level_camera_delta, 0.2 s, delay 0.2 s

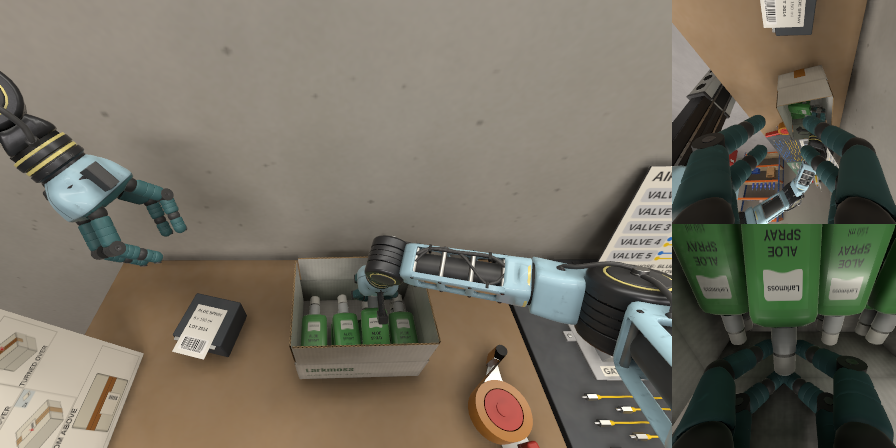R 86 640 353, -1 96 28, -100 0 -4, 16, tips 19 -16 130, 19 17 130, -19 4 130, -19 -5 130. L -252 339 264, 48 87 -13, 26 0 97, 38, tips 19 27 131, 19 -27 132, -19 -27 131, -19 27 131. Base. Head 0 49. Camera 757, 0 75 66, 100 0 0

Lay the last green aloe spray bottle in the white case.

R500540505502500500484t500519492i499470484m500472480r500529480 L500500500t500500500m500500500r500500500 B500500500 E500500
